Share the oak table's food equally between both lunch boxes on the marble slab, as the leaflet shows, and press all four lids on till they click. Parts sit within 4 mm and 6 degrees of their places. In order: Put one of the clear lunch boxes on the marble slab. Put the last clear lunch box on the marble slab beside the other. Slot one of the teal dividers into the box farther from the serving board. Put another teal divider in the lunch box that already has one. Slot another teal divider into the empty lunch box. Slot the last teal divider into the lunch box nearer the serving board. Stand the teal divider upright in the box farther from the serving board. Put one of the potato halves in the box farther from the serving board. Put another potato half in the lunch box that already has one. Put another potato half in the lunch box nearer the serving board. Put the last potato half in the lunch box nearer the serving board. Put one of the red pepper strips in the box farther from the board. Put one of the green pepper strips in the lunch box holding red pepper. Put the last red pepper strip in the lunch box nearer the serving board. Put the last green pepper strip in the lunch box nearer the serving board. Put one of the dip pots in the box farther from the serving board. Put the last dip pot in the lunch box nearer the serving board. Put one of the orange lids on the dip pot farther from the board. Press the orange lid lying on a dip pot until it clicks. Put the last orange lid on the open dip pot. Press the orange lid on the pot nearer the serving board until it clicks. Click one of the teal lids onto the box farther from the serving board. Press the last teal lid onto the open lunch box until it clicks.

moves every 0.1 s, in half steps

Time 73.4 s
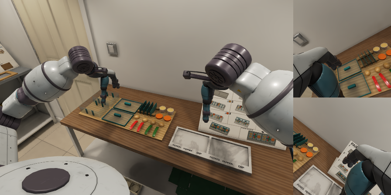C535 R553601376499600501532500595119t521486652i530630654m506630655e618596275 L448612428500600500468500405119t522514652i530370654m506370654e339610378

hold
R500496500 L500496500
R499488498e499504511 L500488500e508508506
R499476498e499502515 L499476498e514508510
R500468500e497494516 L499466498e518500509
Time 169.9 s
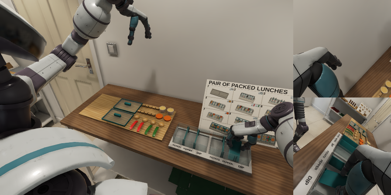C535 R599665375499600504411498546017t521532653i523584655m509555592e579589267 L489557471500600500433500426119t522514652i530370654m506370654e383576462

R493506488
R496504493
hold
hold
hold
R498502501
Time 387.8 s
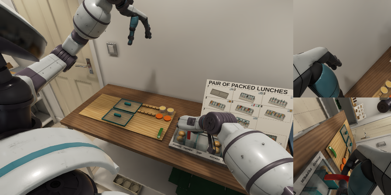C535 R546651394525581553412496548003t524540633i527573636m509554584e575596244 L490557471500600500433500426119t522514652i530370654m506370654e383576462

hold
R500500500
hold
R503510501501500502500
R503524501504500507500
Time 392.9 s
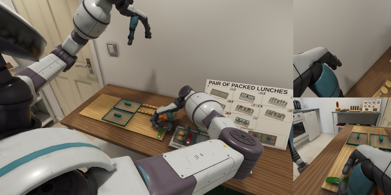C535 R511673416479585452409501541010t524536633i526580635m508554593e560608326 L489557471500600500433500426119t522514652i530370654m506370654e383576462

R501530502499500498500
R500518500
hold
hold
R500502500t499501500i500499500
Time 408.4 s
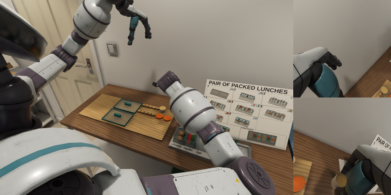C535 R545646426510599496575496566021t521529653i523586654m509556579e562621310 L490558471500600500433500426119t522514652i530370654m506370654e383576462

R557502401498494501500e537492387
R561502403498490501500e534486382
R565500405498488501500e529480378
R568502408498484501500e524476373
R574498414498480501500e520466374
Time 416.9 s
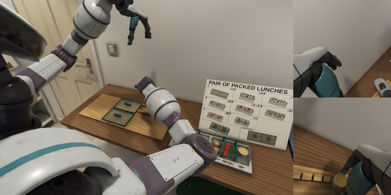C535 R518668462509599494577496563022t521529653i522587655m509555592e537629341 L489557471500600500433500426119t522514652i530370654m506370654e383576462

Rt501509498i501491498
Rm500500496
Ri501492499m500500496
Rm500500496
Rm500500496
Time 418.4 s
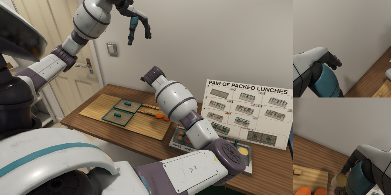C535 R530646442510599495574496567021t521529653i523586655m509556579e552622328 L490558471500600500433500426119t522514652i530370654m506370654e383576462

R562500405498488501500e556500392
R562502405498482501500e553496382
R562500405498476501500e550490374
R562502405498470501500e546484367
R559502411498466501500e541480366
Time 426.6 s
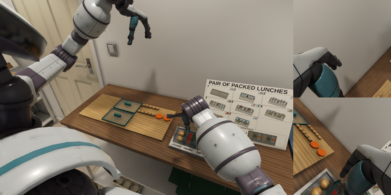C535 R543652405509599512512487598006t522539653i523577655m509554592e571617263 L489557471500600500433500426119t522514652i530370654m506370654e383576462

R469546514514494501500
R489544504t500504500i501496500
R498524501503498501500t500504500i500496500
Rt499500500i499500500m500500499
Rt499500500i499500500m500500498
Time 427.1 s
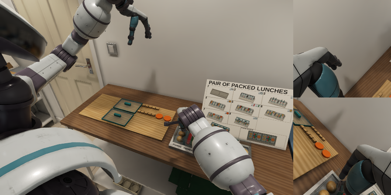C535 R540658406508598517510483598000t522544653i524572655m509555593e568622262 L490557471500600500433500426119t522514652i530370654m506370654e383576462

Rt499501500i500498500m500499500
R500508500t500501500i500499500m500499500
R498518501m500500499
R497526502i500499500m500501500
R498528504t500501500m500500499
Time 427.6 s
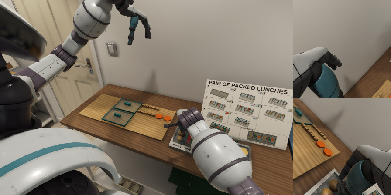C535 R540662406508598516510483598000t521545653i524571655m509555592e567624261 L490557471500600500433500426119t522514652i530370654m506370654e383576462

R499528503
R499526503m500500501
R499522503
R499514503
R499508503
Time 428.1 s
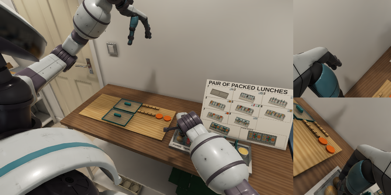C535 R540668407508598516510483598000t521546653i524570655m509555593e565626261 L489557471500600500433500426119t522514652i530370654m506370654e383576462

R502504503
R503502505
R504502507
R503498505
R503490501
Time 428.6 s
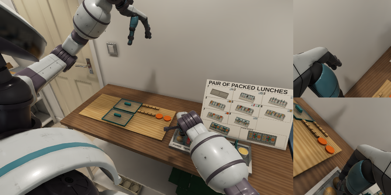C535 R540668408508598516510483598000t521545653i524570655m509555593e565627262 L489558471500600500433500426119t522514652i530370654m506370654e383576462

R502476499e508484502
R500456500e513478506
R502446496499502498500e513476506
R509448492497502499500
R526462482493504500500
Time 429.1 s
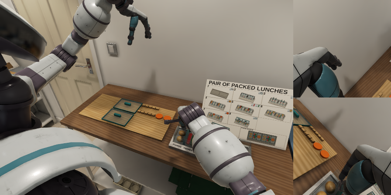C535 R542656407509598515511484598000t521546653i524570655m509555593e568622263 L489557471500600500433500426119t522514652i530370654m506370654e383576462

R549482468487506501500
R565494456485506502500
R570498453485508502500
R565498456484508500500
R553498464487506501500e510470482
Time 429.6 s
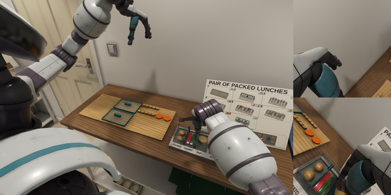C535 R558655395509600502517497598000t521546653i524570655m509555593e571614256 L490557471500600500433500426119t522514652i530370654m506370654e383576462

R535500477489504502500e507476489
R517500490
hold
hold
hold
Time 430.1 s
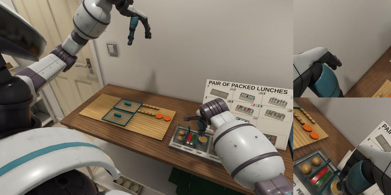C535 R561655393508600498519500598000t521546653i524570655m509555593e572610255 L489558471500600500433500426119t522514652i530370654m506370654e383576462

R516484495503498498500
R534470487509496499500
R558472477513494499500
R572492468518492499500
R577510468519490500500
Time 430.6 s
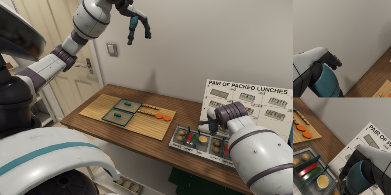C535 R574650388509599509514490599000t521546653i524570655m509555593e572606245 L489557471500600500433500426119t522514652i530370654m506370654e383576462

R566526474516492500500
R544540483512496500500
R519546493
R506530499
R502510499502500499500
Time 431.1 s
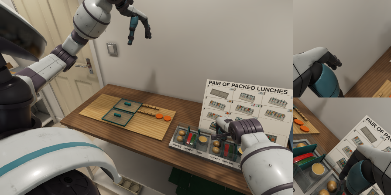C535 R582659386508598516511483598000t521546653i524570655m509555593e569606237 L489558471500600500433500426119t522514652i530370654m506370654e383576462

hold
R500500500
hold
hold
hold
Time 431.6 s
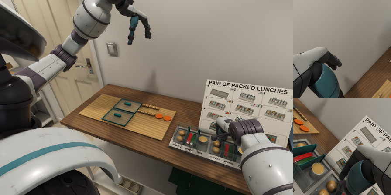C535 R582659385509598517510483598000t521546653i524570655m509555593e569606237 L490557471500600500433500426119t522514652i530370654m506370654e383576462

R499500503
hold
hold
hold
R500516500
R499530503
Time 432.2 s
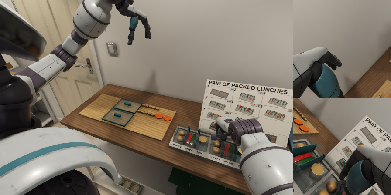C535 R582660386509598517511483598000t521546653i524570655m509555593e569607237 L489557471500600500433500426119t522514652i530370654m506370654e383576462

R499538503
R499536503
R499530503e500504504
R499518503e501502506
R502506503
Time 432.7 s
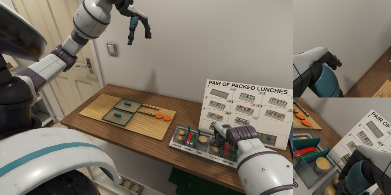C535 R582668387509598517510483598000t521546653i524570655m509555593e569609238 L490557471500600500433500426119t522514652i530370654m506370654e383576462

hold
R502502503
R500502504
R500494504
R500484500
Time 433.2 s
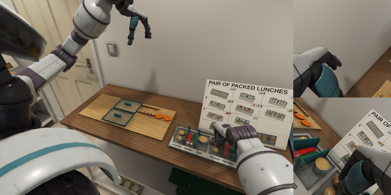C535 R582668387509598516510483598000t521546653i524570655m509555593e569610239 L489557471500600500433500426119t522514652i530370654m506370654e383576462

R502466499
R502452499
R507446496497500499500
R514452489496502500500
R534470475491504501500
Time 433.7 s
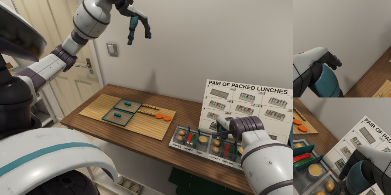C535 R584656386509598515511484598000t521546653i524570655m509555593e570605238 L489557471500600500433500426119t522514652i530370654m506370654e383576462

R555490463485506502500
R568498454482508501500
R567500453484508500500
R558498461487506501500e505478492
R544498469489506502500
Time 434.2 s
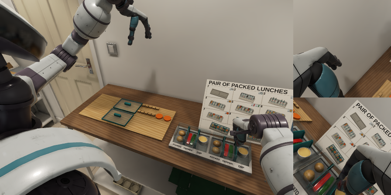C535 R599655375508600502517497599000t521546653i524570655m509555593e571600236 L490557471500600500433500426119t522514652i530370654m506370654e383576462

R526498482493504500500
hold
hold
hold
R481482516500506500500
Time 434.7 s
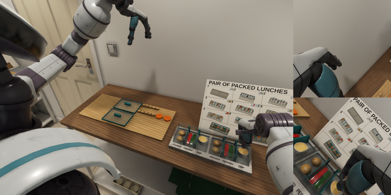C535 R602655372508600498519500598000t521546653i524570655m509555593e571599236 L489557471500600500433500426119t522514652i530370654m506370654e383576462

R462468534501512502500t500498500i499503500
R440472555502518503500t500494500i499506500
R424488569500522504500t500491500i499509500
R417498575502526503500t501489500i499510500
R419500574502526503500t501489500i499511500e504534577
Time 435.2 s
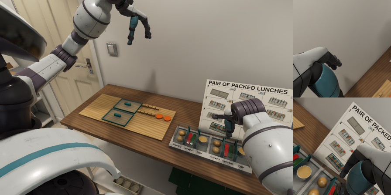C535 R586650387505600499535499594009t521538653i523579655m509555593e573605248 L489557471500600500433500426119t522514652i530370654m506370654e383576462

R419502574502524503500t500488500i498511500e502534581
R419498574504522502500t500489500i499511500e499536587
R416502574501520502500i499507500e494538592
R416500574501516502500e490536597
R417498575503514501500e486532597
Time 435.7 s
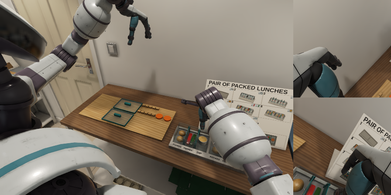C535 R565650406502600500553499585029t521524653i522592655m509555593e572614271 L489557471500600500433500426119t522514652i530370654m506370654e383576462

R418502573503512501500e482530599
R418500573500510500500e478526599
R418500573500506500500e475524602
R417498575500504500500e471520599
R418506573500504500500e467518597
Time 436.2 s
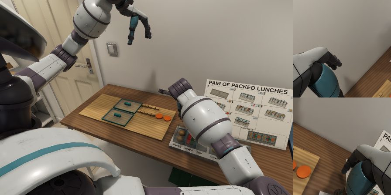C535 R543650425501600501560499580029t521523653i522592655m509555593e566621297 L490558471500600500433500426119t522514652i530370654m506370654e383576462

R420510573e464518592
R423524567502502499500e461522582
R437542554e462526560
R456552540502502499500e467526538
R476562522e475528513
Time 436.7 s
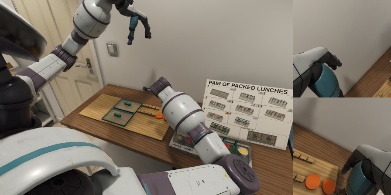C535 R525658441501600501562499579029t521523653i522592655m509555593e556626316 L489557471500600500433500426119t522514652i530370654m506370654e383576462

R490562506e484528496
R500538500e493516492
hold
R500500500
hold
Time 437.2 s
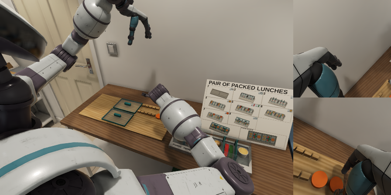C535 R524666442501600501562498579029t521523653i522592655m509555593e554630315 L490557471500600500433500426119t522514652i530370654m506370654e383576462

hold
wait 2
R499498498
hold
R500500500
hold
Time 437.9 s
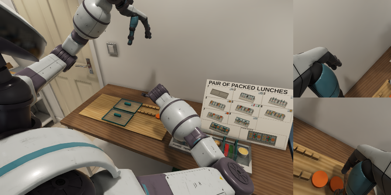C535 R524666442501600501562498579029t521523653i522592655m509555593e554630315 L489557471500600500433500426119t522514652i530370654m506370654e383576462

hold
R500512500
R500522500
R500530500
R500526500
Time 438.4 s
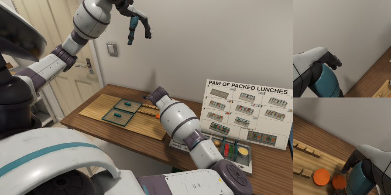C535 R524671442501600501562498579029t521523653i522592655m509555593e553632315 L489557471500600500433500426119t522514652i530370654m506370654e383576462

R502518499
hold
hold
Rt500503500i500498500
R500502500t499506500i500494500
hold
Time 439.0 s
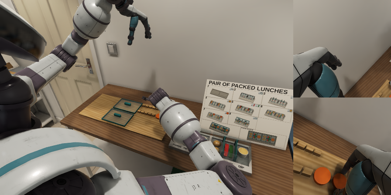C535 R524672442501600501562498579028t522524653i522590655m509555593e553633314 L489557471500600500433500426119t522514652i530370654m506370654e383576462

R500502500500500500500t500505500i501494500
Rt500502500i500497500
Rt501505499i501494499m500500497
R498502497t501507499i501492498m500499496
R487502475
R477502451t501508499i501492499m500500496e510506466
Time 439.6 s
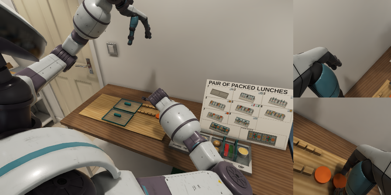C535 R523672440501600501562498579024t522526653i522588655m509554590e553633313 L489558471500600500433500426119t522514652i530370654m506370654e383576462

R469502432i501492499m500500496e513508455
R465502426t500508499m500500496e511512452
R463502422m500500496e508514451
R462502425e507512454
R464504424m500500496e507510454
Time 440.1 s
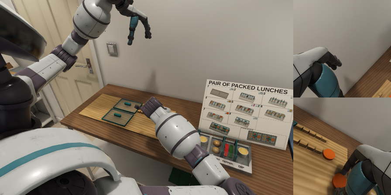C535 R514672422501600502562497579024t521527653i522588655m509554584e556636300 L489557471500600500433500426119t522514652i530370654m506370654e383576462

R462504425e506510455
R467502433m500500496
R475504447497500499500t501505499i501493499m500501498
R484506470498500492500t500502500i500498500m500500501
R491508489498500485500t500499500i500501500
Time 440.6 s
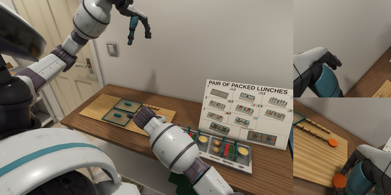C535 R507672407504600502562496579024t522527653i522588655m509555580e556638292 L489557470500600500433500426119t522514652i530370654m506370654e383576462

R495508499499500487500
Rt500499500
Rt500499500i500501500
Rt500497500i500503500
Rt500505499i500495499m500500511
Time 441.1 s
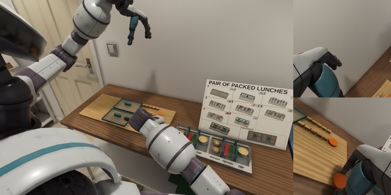C535 R507672407510600502561492579027t521524653i522590655m509554582e556639294 L489557471500600500433500426119t522514652i530370654m506370654e383576462

Rt500509499i501491499m500500507
Rm500501501
Rm500500496
Rt501507499m500500496
Rm500500496
